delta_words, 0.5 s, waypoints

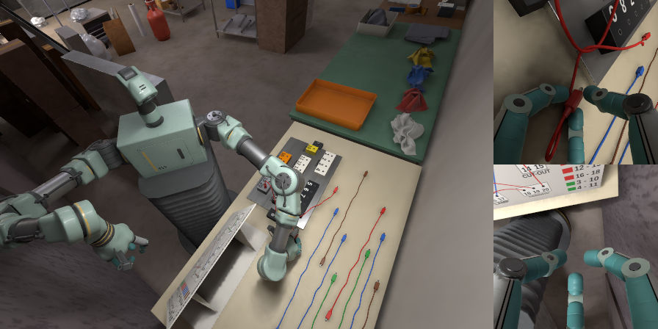R -403 647 180, 0 100 0, -97 0 -26, 23, tips 0 -20 147, 17 10 146, -17 9 146. L 104 928 301, 44 65 62, 38 -76 53, 20, tips 0 18 147, 15 -8 147, -16 -9 146. Base. Camera 947, -8 80 59, 99 10 0

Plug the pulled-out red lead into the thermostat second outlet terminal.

R right 0 open 1t500500500i500500500m500500500 L right 0 close 17t500496499i473512482m514508493 B500500500
